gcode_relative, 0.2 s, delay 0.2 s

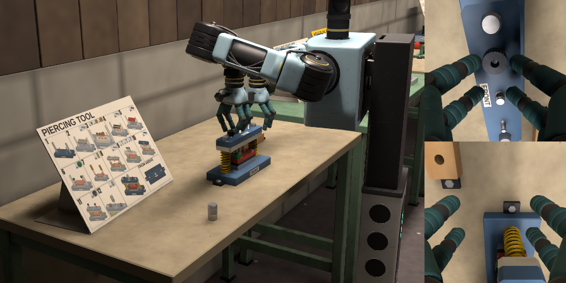R 363 -239 120, 0 0 -100, -99 16 0, 66, tips 19 -41 131, 19 41 131, -19 41 131, -19 -41 131. L 367 -23 163, 0 1 -100, 96 -29 0, 26, tips 19 21 131, 19 -21 130, -19 -19 130, -19 19 130. Base. Camera -237 1608 665, 37 -88 -30, -92 -38 -1

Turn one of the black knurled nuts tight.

T1 G91 G1 X0.0 Y0.0 Z0.0 A0.0 B0.0 C0.0 S66.7
T2 G91 G1 X5.6 Y3.8 Z-0.3 A0.2 B0.3 C23.5 S27.2
T2 M100 (middle) 0.0 -1.0 0.7
T2 M100 (ring) 0.0 0.6 1.0
